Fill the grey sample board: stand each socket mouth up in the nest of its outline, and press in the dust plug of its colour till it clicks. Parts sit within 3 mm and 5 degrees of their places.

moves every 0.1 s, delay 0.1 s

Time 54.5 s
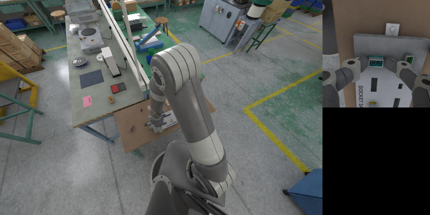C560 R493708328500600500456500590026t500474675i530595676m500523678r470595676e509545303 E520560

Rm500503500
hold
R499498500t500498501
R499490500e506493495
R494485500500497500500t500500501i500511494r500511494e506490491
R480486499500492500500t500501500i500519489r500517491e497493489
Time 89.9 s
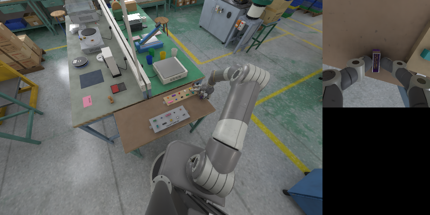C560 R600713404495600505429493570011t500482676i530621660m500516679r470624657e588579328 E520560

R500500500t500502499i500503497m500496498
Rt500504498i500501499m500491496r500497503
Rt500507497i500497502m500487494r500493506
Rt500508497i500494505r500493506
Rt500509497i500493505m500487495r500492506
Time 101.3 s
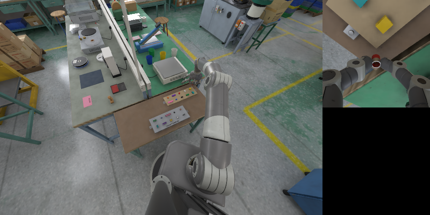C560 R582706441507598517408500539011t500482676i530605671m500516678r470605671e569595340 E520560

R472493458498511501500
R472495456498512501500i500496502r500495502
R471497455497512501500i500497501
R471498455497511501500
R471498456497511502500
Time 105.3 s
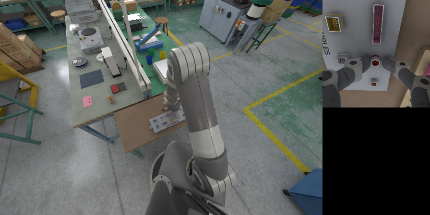C560 R530708362517598508457500590020t500477675i530606671m500521678r470604671e520551315 E520560

R501488501t500494501i500511491r500513490
R506485510500500501500t500499500i500507494m500499500r500510492
R512486521499500503500t500502500
R517489532498500504500t500503500i500502498
R520493539497500504500
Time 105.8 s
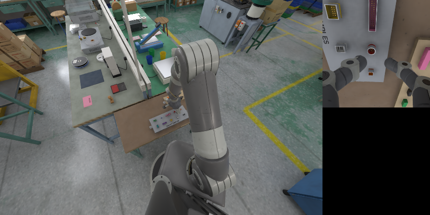C560 R532703366515599507457500590029t500472676i530623658m500524678r470623658e526548314 E520560

R522496541497500505500i500501499r500501499
R522497542498500505500
R523498542498500505500
R522500541498500505500
R520502538499500505500
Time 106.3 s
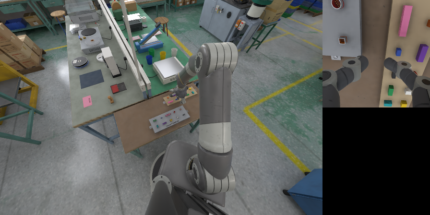C560 R544700388507600502457501590026t500474676i530624657m500524678r470624657e544555324 E520560

R516503532499500504500
R512503523500501503500
R508504515
R504503507500500501500
R501501502
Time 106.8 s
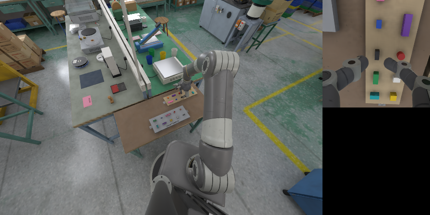C560 R552702404501600500457500590026t500474676i530624657m500524678r470624657e554566331 E520560

hold
R501499500501500500500
hold
R500501500t500503500m500497500
R500509500t500506500m500495500
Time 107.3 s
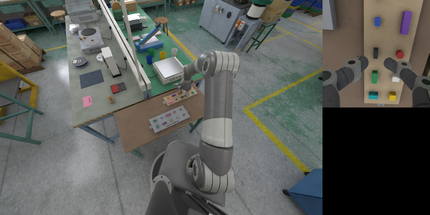C560 R552702404500600500457500590026t500474676i530624657m500524678r470624657e554566331 E520560

R500518500m500495500
R501521500t500506500m500494500
R500517500t500506500m500494500
R500509499t500506500m500494500
R500503499t500506500m500494500
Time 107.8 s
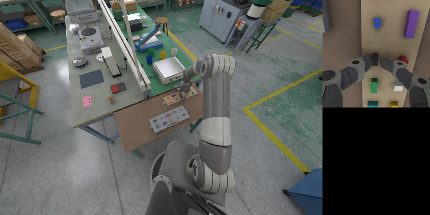C560 R552710404500600500457500590011t500482676i530624657m500516678r470625657e555571334 E520560

Rt500502500m500498500
Rt500503499i500499501m500495498r500499501
Rt500505497i500495505m500491495r500495504
Rt500508496i500493506m500488494r500493506
Ri500493506m500489495r500492506
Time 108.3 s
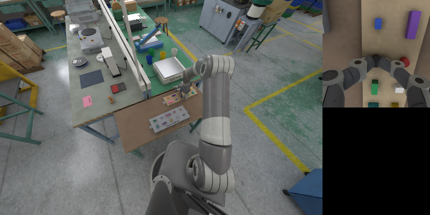C560 R552710404500600500457500590005t500484676i530623658m500513678r470623658e554572335 E520560

Ri500492506r500492506
Ri500492506r500492506
R500495500i500492506r500492505
R500487499i500492505r500492505
R500482488i500493505r500492505
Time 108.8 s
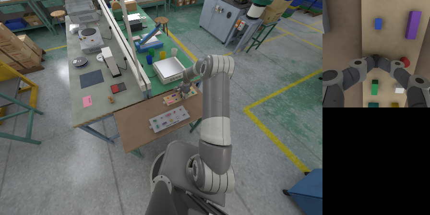C560 R552710404500600500457500590004t500485675i530611668m500512678r470611667e554571334 E520560

R500482475i500495503r500492505
R499485464i500496502r500492504
R499489456i500500499r500492504
R499493452i500498501r500494503
R499496451i500496502
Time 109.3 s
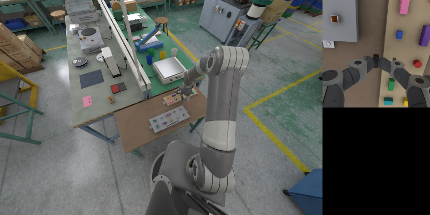C560 R552702389500600501457499590004t500485675i530603673m500512678r470598674e555557325 E520560

R499498451
R499500452
R499501457i500497501
R500503463
R500505474i500497501
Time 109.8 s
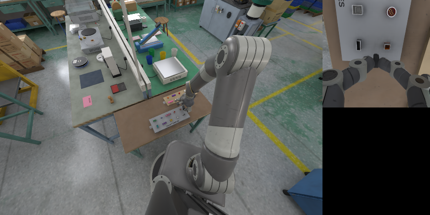C560 R551701363500600501457499590004t500485675i530599675m500512678r470595676e554545315 E520560

R500507486i500497501
R499506494
hold
hold
hold
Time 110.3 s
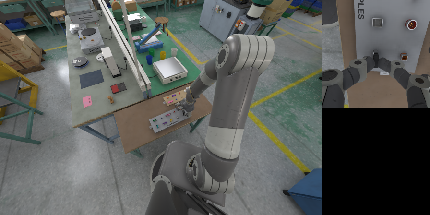C560 R551703355500600500457500590004t500485675i530595676m500512678r470595676e554544314 E520560

R501501500502499501500
R501503499503499501500
R501505499502500501500
R501507499
hold
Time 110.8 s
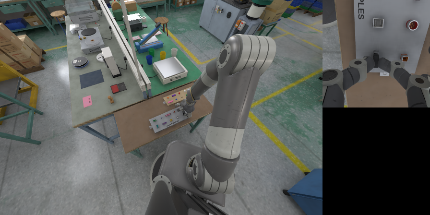C560 R551704355499600503456497590004t500485675i530595676m500512678r470595676e555545315 E520560

R500501500
R500500500
hold
hold
hold
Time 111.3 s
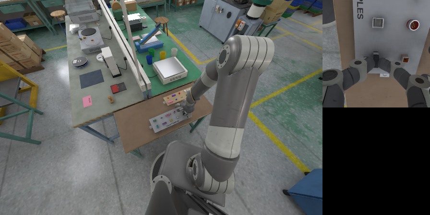C560 R551706355499600503456497590004t500485675i530595676m500512678r470595676e555545315 E520560

hold
R500500499
hold
hold
hold
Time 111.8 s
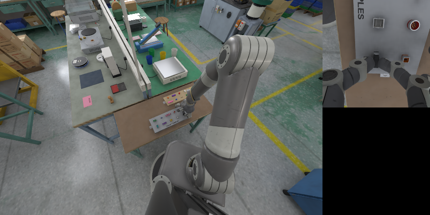C560 R551706355499600503456497590004t500485675i530595676m500512678r470595676e555545315 E520560

Rt500504499m500495498
Rt500500501m500499500
Rt500498500m500501500
Rt500497500m500502500
Rt500496499m500504499
Rt500492500i500509496m500509500r500508496
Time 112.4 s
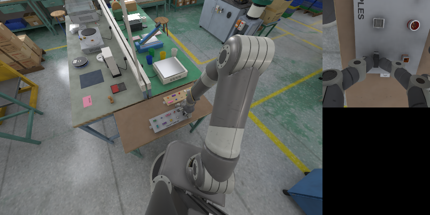C560 R551706355499600503456497590008t500483676i530595676m500514678r470595676e555545315 E520560

Rt500490500i500517491m500511500r500519490
Ri500517490r500520488
Ri500516489r500515490
Ri500514490r500510492
R500495500499500500500i500510492r500509493
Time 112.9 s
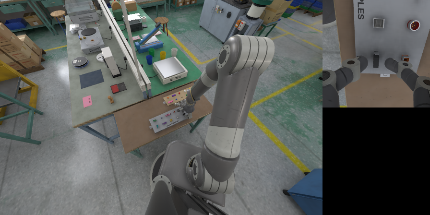C560 R551706355499600503456497590029t500473676i530613666m500525678r470615665e555545315 E520560

R500486500498500499500i500506495
R497485507498500498500r500504497
R491493519
R490501520499500500500i500505496
R495505510r500501499
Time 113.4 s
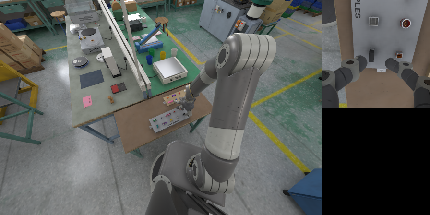C560 R550701359500600501456499590030t500472676i530622660m500526678r470624658e553544314 E520560

R499505501i500502498r500502498
R500506499
R500509500
R500512500t500499501
R500513500t500498501r500503497
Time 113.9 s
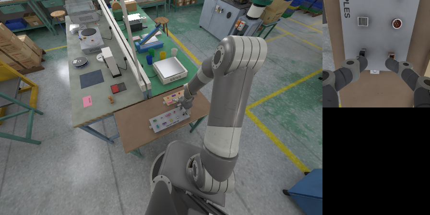C560 R548703362500600500457501590030t500473675i530625657m500526678r470623659e552546317 E520560

Rt500497502
hold
R500511501502500501500t500496503
hold
R500506500t500496504
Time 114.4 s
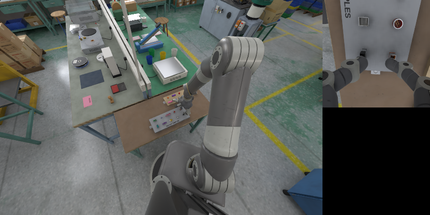C560 R549703362501600498457502590029t500473674i530625657m500526678r470622659e552547318 E520560

R500496500t500496504
R500491503
R502490509t500499501
R504492519t500502499
R506495529t500502498
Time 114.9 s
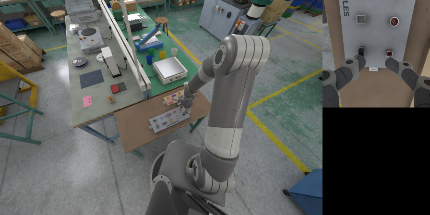C560 R549700363500600500457500590033t500469678i530625657m500526678r470622659e553545315 E520560

R508497536
R509498541
R509498545
R509499547
R509500547
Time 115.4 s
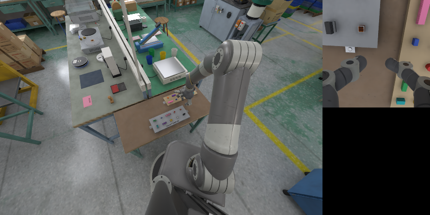C560 R553698383500600500457500590031t500471676i530625657m500526678r470622659e556552321 E520560

R509501546
R510502546
R510504546
R509505542
R507505536
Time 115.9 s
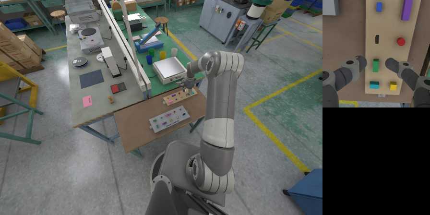C560 R558699409500600499457501590031t500471676i530625657m500526678r470622659e558568332 E520560

R505506527
R504507518
R502506510
hold
R500500500
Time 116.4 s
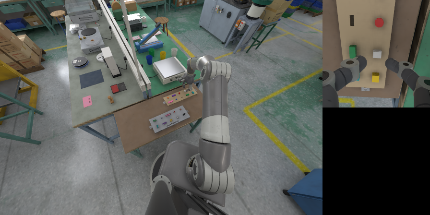C560 R561702422500600500457500590031t500471676i530625657m500526678r470622659e558581338 E520560

hold
hold
R500511500t500505500m500496500r500502498
R500520501
R500521500t500505500
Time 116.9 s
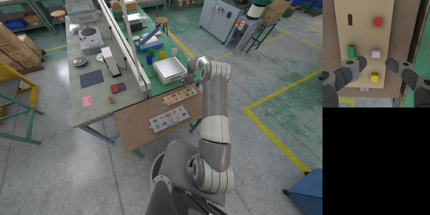C560 R561704423500600500457500590030t500472676i530625657m500525678r470622659e558582339 E520560

R501515500t500505500m500496500
R501508500t500505500m500496500
Rt500505500m500496500
Rt500505500m500496500
Rt500505500m500496500
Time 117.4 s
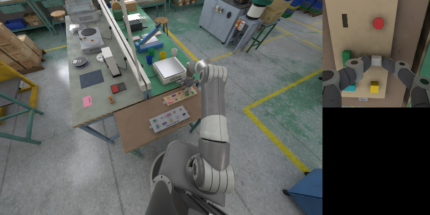C560 R561710423500600500457500590016t500479676i530625657m500519678r470621660e559587340 E520560

Rt500501499m500498499
Rt500504498i500496503m500494497r500501499
Rt500506497i500493506m500490496r500497503
Rt500507497i500492506m500490496r500493506
R499500500i500492506r500492506
R499493499i500492506r500492506
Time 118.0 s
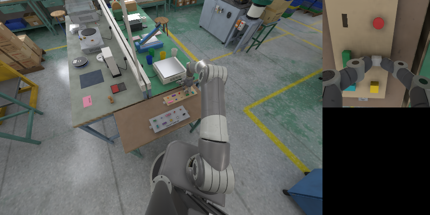C560 R561710423500600500457500590013t500481675i530618662m500517677r470618663e559587340 E520560

R498485496i500492505r500494504
R495480484i500492505r500494504
R491481470i500492505
R487485459i500492505r500495503
R484489452i500492505
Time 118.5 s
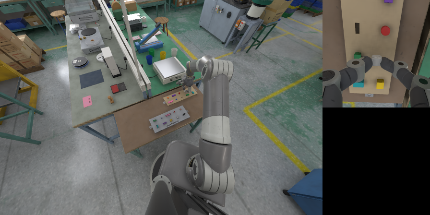C560 R559703416500600501457499590012t500481675i530606670m500517677r470608670e558575336 E520560

R484492449i500492504r500497502
R484494449r500497502
R484496449
R483498449i500498501r500499500
R483499449
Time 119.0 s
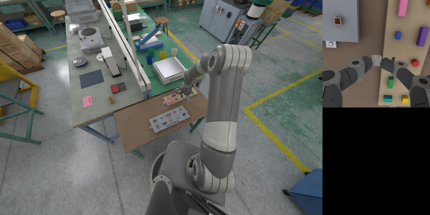C560 R550699388500600501457499590012t500481675i530596676m500517677r470603673e554555324 E520560

R484499449
R484501449r500497501
R484502450
R486504456r500496502
R489505464r500496502
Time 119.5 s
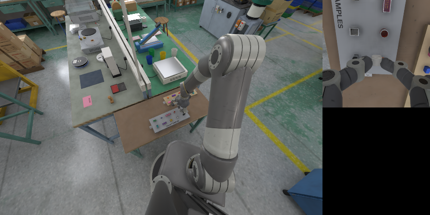C560 R541699360500600501457499590012t500481675i530595676m500517677r470600674e548543313 E520560

R493507476
R496508487
R498506495
R499502498499500500500
R500500500
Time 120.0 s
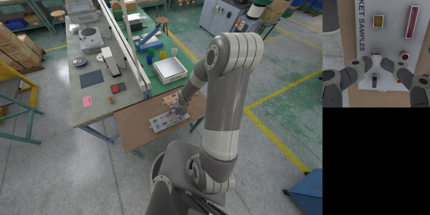C560 R537703348500600500457500590012t500481675i530595676m500517677r470596676e545542312 E520560

hold
hold
hold
R500501499
R500503499
R500506499
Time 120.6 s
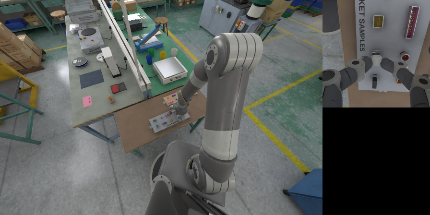C560 R537703348500600500457500590012t500481675i530595676m500517677r470596676e545542312 E520560

R500507500
hold
R500501500
hold
hold
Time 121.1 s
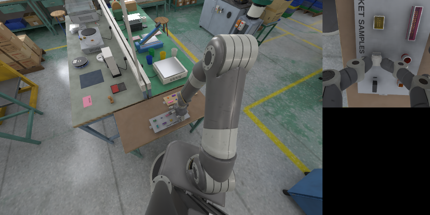C560 R537705348500600500457500590012t500481675i530595676m500517677r470596676e544544314 E520560

Rt500503499m500495498
Rt500500501m500499500
Rt500498500m500501500
Rt500497500m500503500
Rt500496500m500504500
Rt500497500
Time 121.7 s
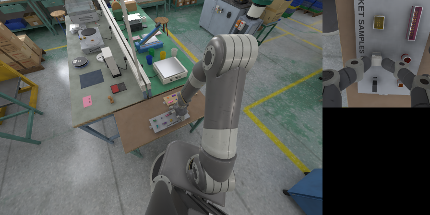C560 R537705348500600500457500590016t500479676i530595676m500519677r470596676e544544314 E520560

Rt500497500i500512494r500512494
Rt500497500i500517491m500502500r500517490
R500495500i500520487r500516490
R500486500i500515490r500514490
R497485506i500513490r500513490
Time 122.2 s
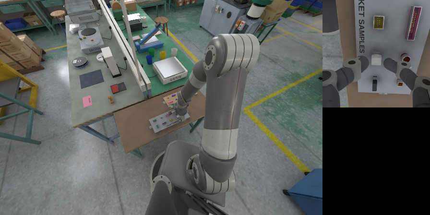C560 R537704348500600500457500590025t500475676i530613666m500523677r470613667e544543313 E520560

R491493517m500501501
R490501519i500504496r500505495
R495504510i500502498
R500505501r500502499
R501507498
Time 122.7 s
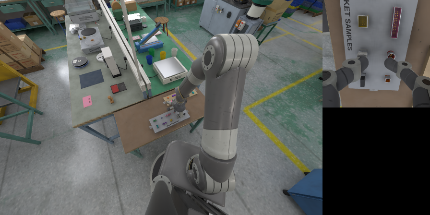C560 R534702354500600500457501590027t500474676i530624658m500524678r470623658e544543313 E520560

R500509499
R500512500t500498501
R500512501
Rt500496503
R499511501
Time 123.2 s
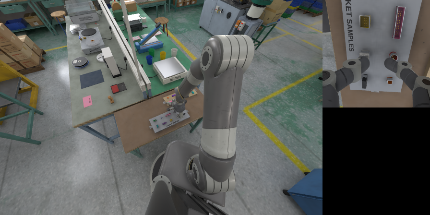C560 R534703354501600498457502590024t500476674i530624657m500524678r470625657e543545315 E520560

hold
Rt500495504
R500506501
R500496501t500494504
R500491504
R500490510t500498501
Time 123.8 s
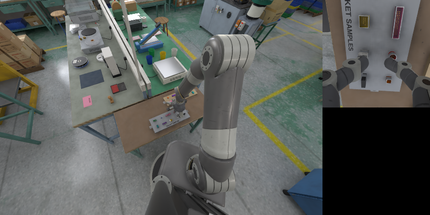C560 R534702354501600498457502590028t500473677i530624657m500524678r470625657e543543313 E520560

R499492520t500502499
R499496530t500503498
R499498539
R499498545
R498499549
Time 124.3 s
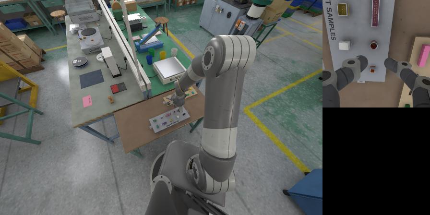C560 R534699365500600500457501590028t500473676i530624657m500524678r470625657e545546316 E520560

R498500550
R498501549
R498503549
R498504546
R499505539
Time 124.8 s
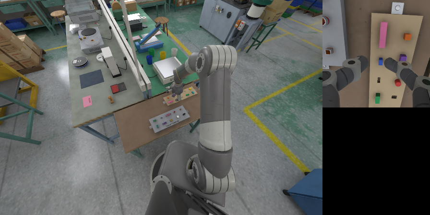C560 R533699394500600499457501590027t500474676i530624657m500524678r470625657e545559327 E520560

R499506530
R499507519
R500506510
hold
hold
